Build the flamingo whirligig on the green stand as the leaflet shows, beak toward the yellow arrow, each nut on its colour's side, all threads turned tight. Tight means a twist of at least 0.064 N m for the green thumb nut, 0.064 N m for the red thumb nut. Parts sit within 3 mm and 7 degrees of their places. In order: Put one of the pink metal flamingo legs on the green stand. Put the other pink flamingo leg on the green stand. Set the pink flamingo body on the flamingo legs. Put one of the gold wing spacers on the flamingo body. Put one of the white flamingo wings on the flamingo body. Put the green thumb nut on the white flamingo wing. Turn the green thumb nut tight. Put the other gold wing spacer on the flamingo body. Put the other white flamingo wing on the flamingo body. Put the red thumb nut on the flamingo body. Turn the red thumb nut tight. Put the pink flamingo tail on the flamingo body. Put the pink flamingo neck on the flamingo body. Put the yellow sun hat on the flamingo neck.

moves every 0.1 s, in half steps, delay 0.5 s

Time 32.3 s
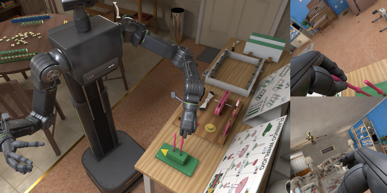C544 R404650341597524499508465407081t513490603i518589604m503590605r489590602l476588586e364698419 L530689384500600500525500597000t513467604i520457605m505454606r492464548l482465544e538658479

L500498500
L500500496
L503502492
L503502490
L503504492
L502506496
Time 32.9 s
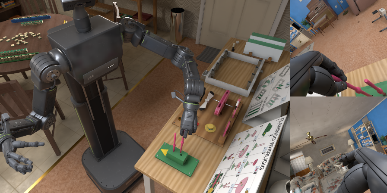C544 R404650341597524499508465407081t513490603i518589604m503590605r489590602l476588586e364698419 L531690384500600500524500597000t513467604i520457605m505454606r492464549l482465544e538658480

L500508500
L500510502
L500510502
L500510502
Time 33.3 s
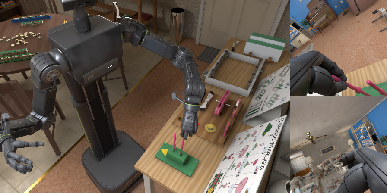C544 R404650341597524499508465407081t513490603i518589604m503590605r489590602l476588586e364698419 L531690382500600500525500597000t513467604i520457605m505454606r492464549l482465544e538658478

L498508506498500498500
L497508510496500498500
L495508514492500497500
L497510516492500499500
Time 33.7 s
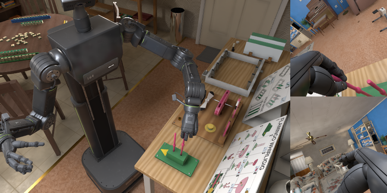C544 R404650341597524499508465407081t513490603i518589604m503590605r489590602l476588586e364698419 L531692382500600500524500597000t513467604i520457605m505454606r492464549l482465544e537659478

L497508516490500499500
L497510514
L497512510
L500512506
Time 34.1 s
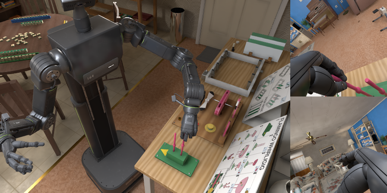C544 R404650341597524499508465407081t513490603i518589604m503590605r489590602l476588586e364698419 L531693383501600498524502597000t513467604i520457605m505454606r492464549l482465544e537660479

L500514504
L500514502
L498516502
L498514502
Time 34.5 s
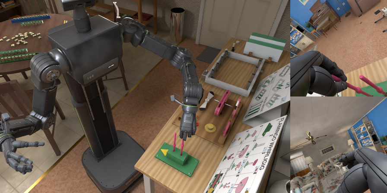C544 R404650341597524499508465407081t513490603i518589604m503590605r489590602l476588586e364698419 L531695385501600494524506597000t513467604i520457605m505454606r492464549l482465544e537662483

L498514502
L500514502
L500514502
L500514502
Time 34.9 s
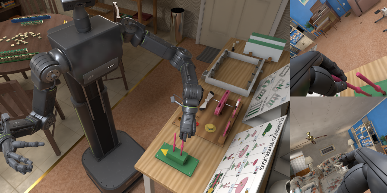C544 R404650341597524499508465407081t513490603i518589604m503590605r489590602l476588586e364698419 L531698385501600494525506597000t513467604i520457605m505454606r492464549l482465544e537663483

L500514502
L500514502
L500514502
hold
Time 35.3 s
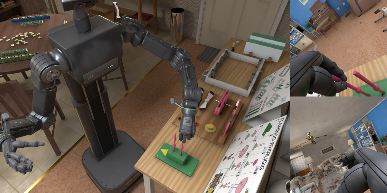C544 R404650341597524499508465407081t513490603i518589604m503590605r489590602l476588586e364698419 L531700385501600494525506597000t513467604i520457605m505454606r492464549l482465544e536664483

hold
hold
Lt499495498i500501499l500501501
Lt500498499i500501500m500502499
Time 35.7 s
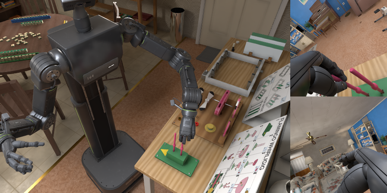C544 R404650341597524499508465407081t513490603i518589604m503590605r489590602l476588586e364698419 L531703385501600494525506597000t513467604i520457605m505454606r492464549l482465544e536665483

Lt500501500i500499500m500499500l500499500
Ll500499499
Lt500502500i500498500m500498500
Lt500502500i500497500m500497500
Lt500504500i500496500m500496500
Lt500509500i500489500m500490500r500501502l501502502
Lt500514500i500485500m500486499r500501504l500501503
Lt500514500i500485500m500487499r500500503l500501504
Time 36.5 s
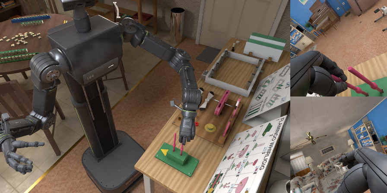C544 R404650341597524499508465407081t513490603i518589604m503590605r489590602l476588586e364698419 L531703385501600494525506597002t513468604i520456605m505453606r492464549l481465544e536665483

Lt500509500m500492500r500500503l500501503
Ll501501502
Ll501501502
Lr500500501
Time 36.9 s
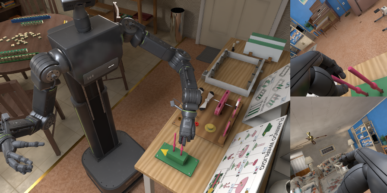C544 R404650341597524499508465407081t513490603i518589604m503590605r489590602l476588586e364698419 L531703385501600494524506597015t513475604i520448605m505446606r492465550l482466545e536665483

Lr500500501
hold
Lr500501501
L500480504
L500456506
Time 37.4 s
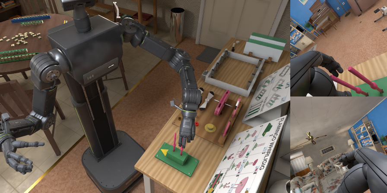C544 R404650341597524499508465407081t513490603i518589604m503590605r489590602l476588586e364698419 L531703385501600494525506597038t513486604i520436605m505435605r492465554l482468550e536665483

L509430517500494498500
L522416530500488494500
L543420551501476490500
L564436568503466488500
L577464581503456486500
L584490590505454484500
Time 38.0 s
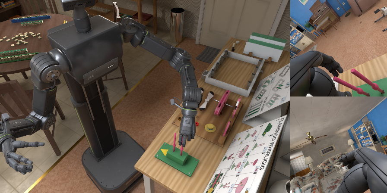C544 R404650341597524499508465407081t513490603i518589604m503590605r489590602l476588586e364698419 L531698385501600494524506597038t513486604i520436605m505435605r492466555l482468550e537663484

L586512594507452482500
L588530598509454483500e502482582
L587540602509454483500
L585546604511456483500
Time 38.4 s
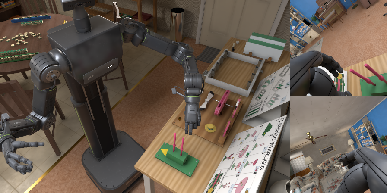C544 R404650341597524499508465407081t513490603i518589604m503590605r489590602l476588586e364698419 L540687394508600495508504600038t513486604i520436605m505435605r492466555l482468550e540658493

L585550606511458483500
L585548606511458483500
L587544606511458483500
L587540606511458483500
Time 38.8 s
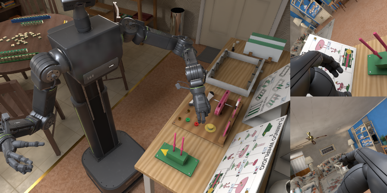C544 R404650341597524499508465407081t513490603i518589604m503590605r489590602l476588586e364698419 L552690408516599501485501599038t513486604i520436605m505435605r492466555l482468550e541656503

L587538606511456483500
L587538604511454483500
L585540600511454483500
L582542596511454483500
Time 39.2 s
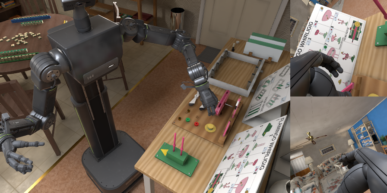C544 R404650341597524499508465407081t513490603i518589604m503590605r489590602l476588586e364698419 L568698427524596513460498591038t513486604i520436605m505435605r492466555l482468550e539653517

L576546593513454483500
L570552591513454481500e496512498
L557558580511462485500
L544562565507476488500
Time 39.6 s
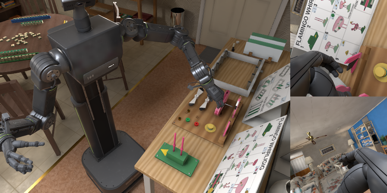C544 R404650341597524499508465407081t513490603i518589604m503590605r489590602l476588586e364698419 L583705444528593525438497579038t513486604i520436605m505435605r492466555l482468550e538652523

L527550542504488494500
hold
L503512508
hold
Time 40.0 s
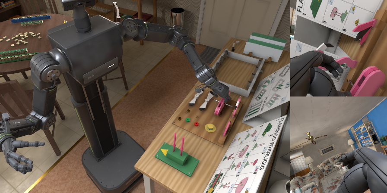C544 R404650341597524499508465407081t513490603i518589604m503590605r489590602l476588586e364698419 L593712457528588537422499563038t513486604i520436605m505435605r492466555l482468550e537653524

hold
hold
hold
hold
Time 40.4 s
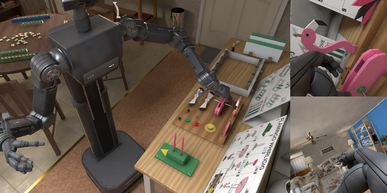C544 R404650341597524499508465407081t513490603i518589604m503590605r489590602l476588586e364698419 L598719464528587541418500557038t513486604i520436605m505435605r492466555l482468550e536655524

L496498500
L496498498
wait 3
L505510508
L513522515498498498500
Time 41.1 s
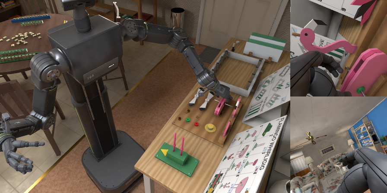C544 R404650341597524499508465407081t513490603i518589604m503590605r489590602l476588586e364698419 L598719464528586542418500557038t513486604i520436605m505435605r492466555l482468550e536656524

L515532519
L515534521
L509530517
L507522513500500500500
L503514508
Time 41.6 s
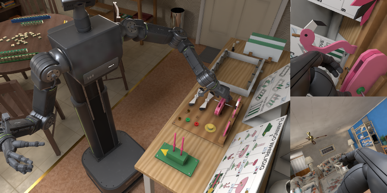C544 R404650341597524499508465407081t513490603i518589604m503590605r489590602l476588586e364698419 L598720464528586542418500557038t513486604i520436605m505435605r492466555l482468550e536656524

hold
hold
hold
hold
